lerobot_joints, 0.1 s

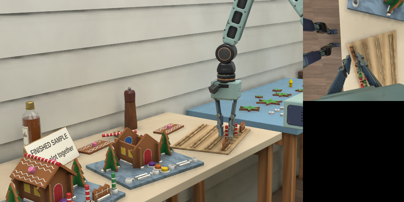R joints 18 36 13 128 -26 18 -85, 398 -37 74, 0 0 -100, 97 23 0, 22. Torso joints 450. Base. Camera -417 1389 549, 61 -76 -22, -78 -62 -3
{"j1.pos": 17.7, "j2.pos": 35.9, "j3.pos": 13.5, "j4.pos": 128.1, "j5.pos": -26.4, "j6.pos": 18.3, "j7.pos": -84.9, "grip.pos": 16, "t1.pos": 449.6, "forward.pos": 0.0, "left.pos": 0.0, "turn_left.pos": 0.0}

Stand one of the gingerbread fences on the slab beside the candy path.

{"j1.pos": 15.0, "j2.pos": 39.5, "j3.pos": 10.5, "j4.pos": 127.7, "j5.pos": -28.1, "j6.pos": 14.6, "j7.pos": -83.0, "grip.pos": 16, "t1.pos": 449.7, "forward.pos": 0.2, "left.pos": 0.0, "turn_left.pos": 0.0}
